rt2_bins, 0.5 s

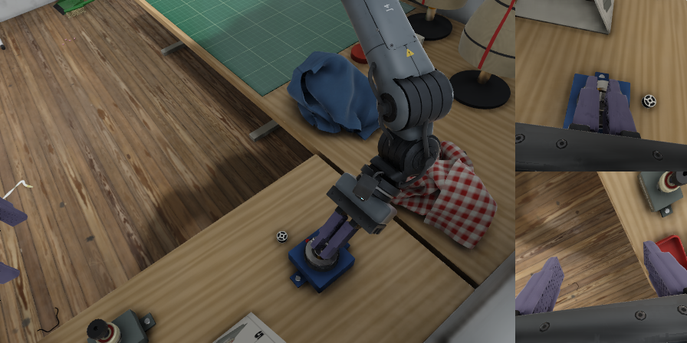R 535 -8 956, -1 23 -97, 95 31 7, 94. L 520 474 854, 46 -64 -61, -81 -59 0, 12. Base. Camera 772 414 1408, -60 -7 -79, 1 100 -10

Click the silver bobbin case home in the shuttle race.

0 128 128 128 128 128 128 0 120 130 151 127 129 140 175 128 128 128
